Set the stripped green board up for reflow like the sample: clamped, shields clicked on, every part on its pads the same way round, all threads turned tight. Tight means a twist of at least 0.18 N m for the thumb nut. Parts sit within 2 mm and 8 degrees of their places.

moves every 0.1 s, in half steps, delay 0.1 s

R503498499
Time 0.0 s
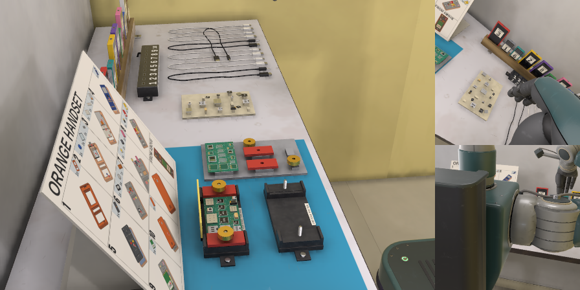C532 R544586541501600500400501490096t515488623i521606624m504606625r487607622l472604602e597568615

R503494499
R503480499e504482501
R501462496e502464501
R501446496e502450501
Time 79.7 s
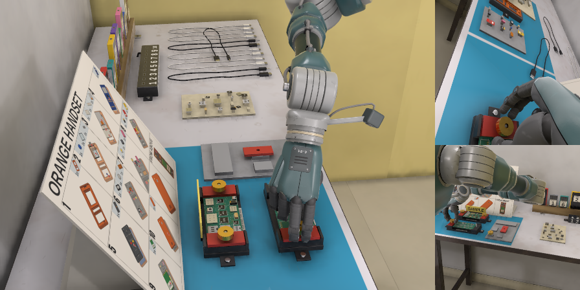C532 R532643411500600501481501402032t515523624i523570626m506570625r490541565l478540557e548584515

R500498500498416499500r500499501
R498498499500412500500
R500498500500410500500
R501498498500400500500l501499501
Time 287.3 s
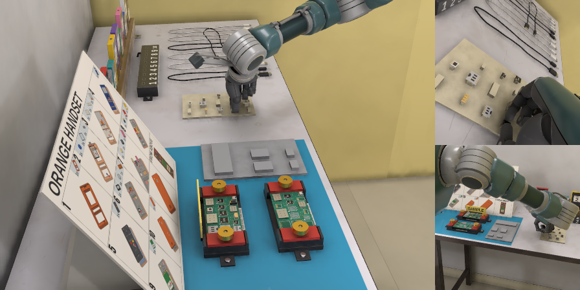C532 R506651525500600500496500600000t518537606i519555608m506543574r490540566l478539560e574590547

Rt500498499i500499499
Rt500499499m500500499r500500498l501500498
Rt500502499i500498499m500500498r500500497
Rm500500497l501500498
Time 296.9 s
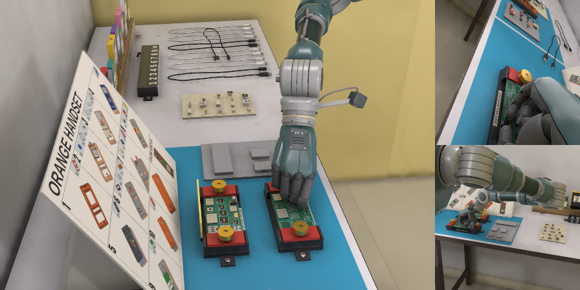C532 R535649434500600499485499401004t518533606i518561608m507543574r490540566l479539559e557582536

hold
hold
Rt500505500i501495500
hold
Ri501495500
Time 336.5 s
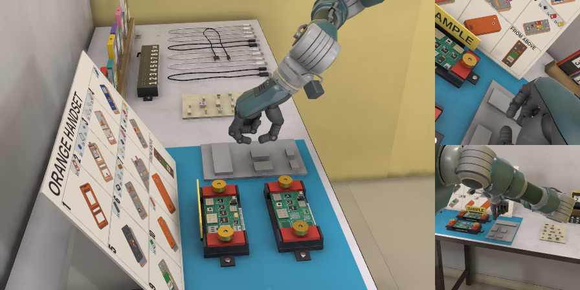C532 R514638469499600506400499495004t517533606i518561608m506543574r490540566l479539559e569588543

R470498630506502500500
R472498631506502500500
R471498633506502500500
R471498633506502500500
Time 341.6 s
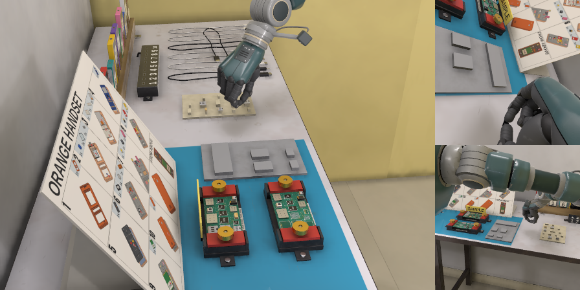C532 R510639504488599507451500413000t517536606i519554608m506543570r490541563l478539557e590563567

R542500366498404495500
R542498368500404496500
R544500367501404496500
R542500368501406496500
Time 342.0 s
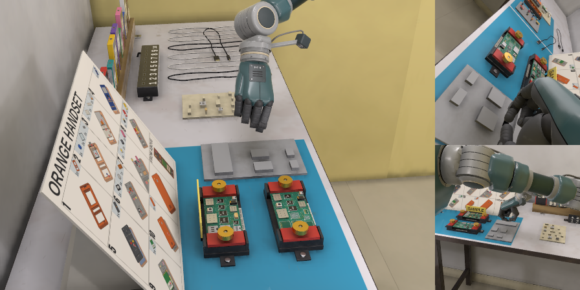C532 R518639477489599498515500401000t517536606i519554608m506543570r490541563l478539557e576571558

R542500368501406496500e403532392
R541498370503406497500e404524378
R543498371503406497500e409518361
R544500369503406497500e419514345
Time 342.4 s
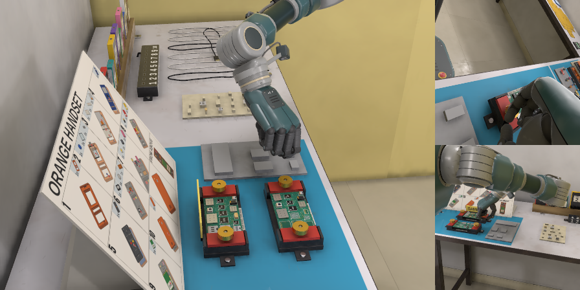C532 R526639451494600493573500431000t517536606i519554608m506543570r490541563l478539557e557578537

R541502370503408499500e433506333
R539514380504416501500e452506334
R534526399504428501500e473508351
R523540436502454501500e492512400
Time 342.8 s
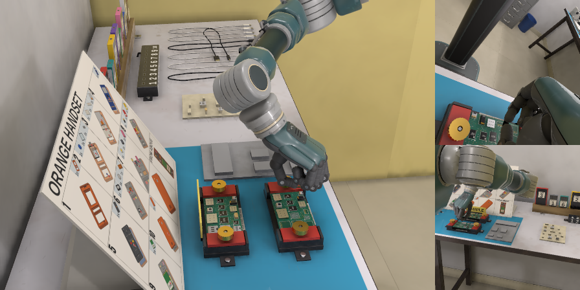C532 R534641427499600494599500486000t517536606i519554608m506543570r490541563l478539557e543580505

R512542470500478500500
R504530495
R503512499
hold
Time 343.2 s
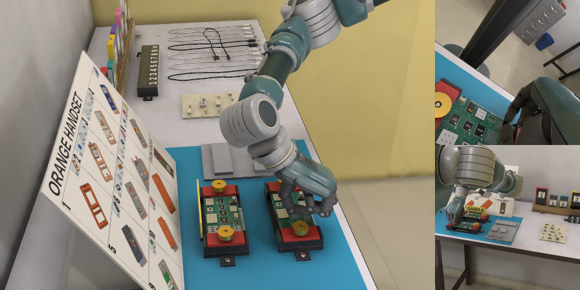C532 R536647421501600494600499502000t517536606i519554608m506543570r490541563l478539557e543583491

hold
hold
R502508501
R503516503
R504514501
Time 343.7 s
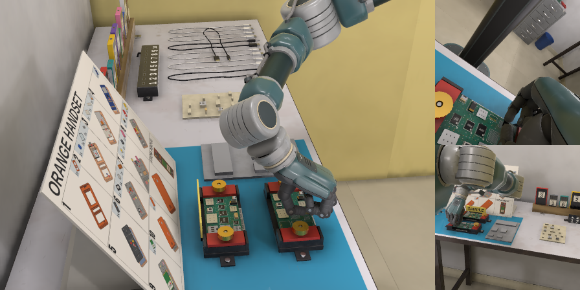C532 R536648421501600494600499501000t517536606i519554608m506543570r490541563l478539557e543583491

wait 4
R501500498
hold
hold
hold
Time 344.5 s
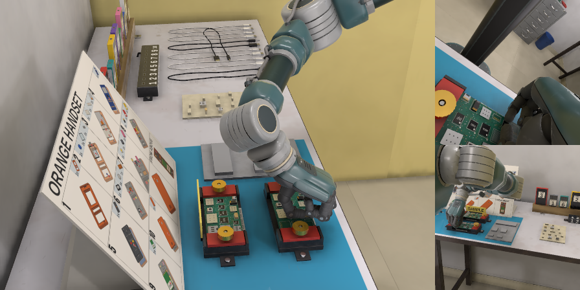C532 R536650421501600494600500501000t517536606i519554608m506543570r490541563l478539557e543584491

hold
R503500497
hold
hold
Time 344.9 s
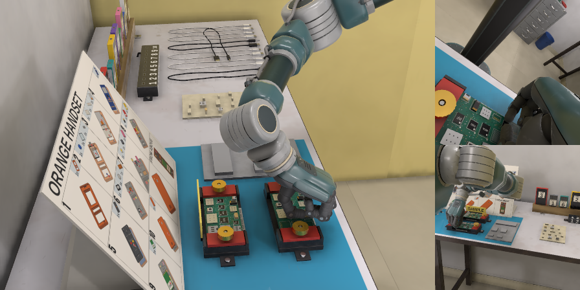C532 R536650421501600494600500501000t517536606i519554608m506543570r490541563l478539557e543584491

hold
R503498499
Rt500501500i500500501
Rt500499500i500501500
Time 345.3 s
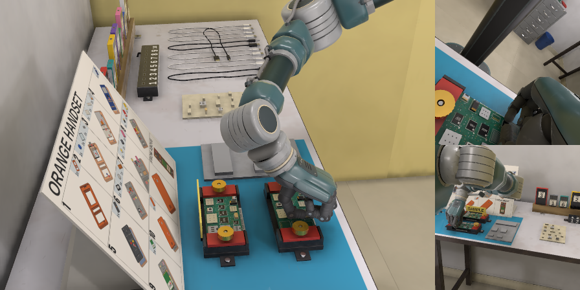C532 R536650421501600494600500501000t517536606i519554608m506543570r490541563l478539557e543584491

Rt500498500i500502500
hold
Rt500499500i499504500m500500502r500500502l500500501
R503496499t500501501l500500502
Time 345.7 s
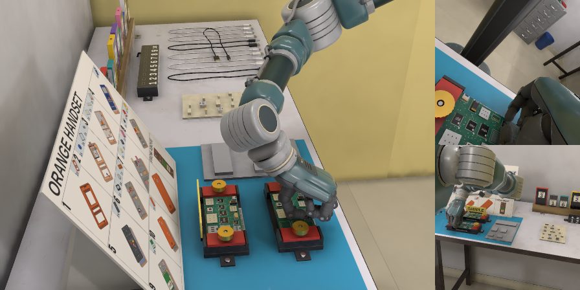C532 R536650421501600494600500501000t517534606i519556608m506543570r490541563l478539557e543584491

R503490499m500500502r500500502
R503484499i500501500m500500502r500500502
R501482498r500499501l501500501
R501486498r500499501
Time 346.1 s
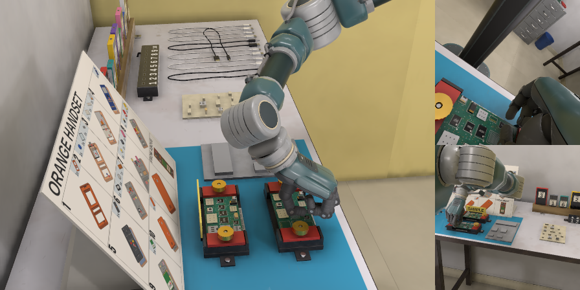C532 R536647421500600494600500501001t517535607i518558608m507543573r490541565l478539559e543583492

hold
Rm500500501
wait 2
R503476503500504500500
R499456514500514500500t500497500i499503500
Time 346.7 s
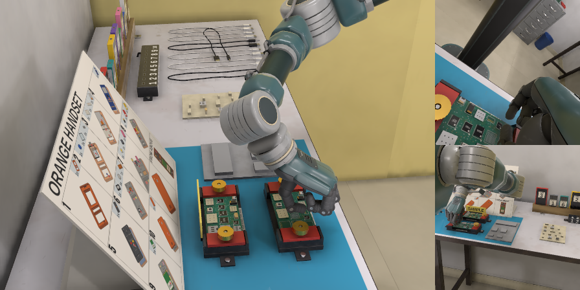C532 R536646421501600494600500501001t517535607i518559608m507543574r490540566l479539559e543583492

R490456541500540500500t500495500i499505500
R483474571498568499500e518494621
R479488591497586501500e537498650
R478496599497594501500e555498653
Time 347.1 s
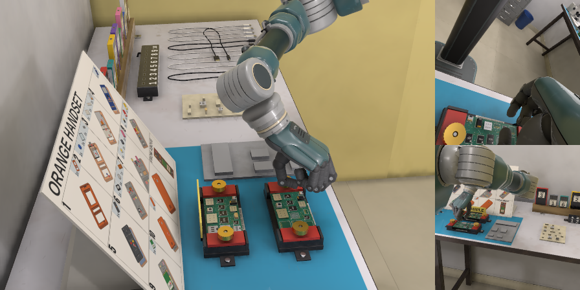C532 R534639431498600493595500469008t517531607i518563608m507543574r490540566l479539559e544581506

R479500597497596501500e569496646
R477500596497596501500e578488634
R475500595497594503500e584480624
R475498595497594503500
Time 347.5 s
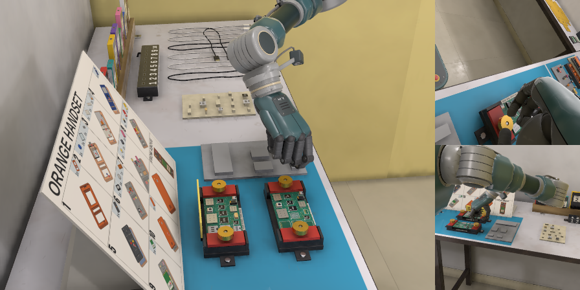C532 R528639451493600495555500417008t517530607i518564608m507543574r490540566l479539559e556579536

R477500596499596502500
R477500596499596502500
R475500595499596502500
R477498596499594502500
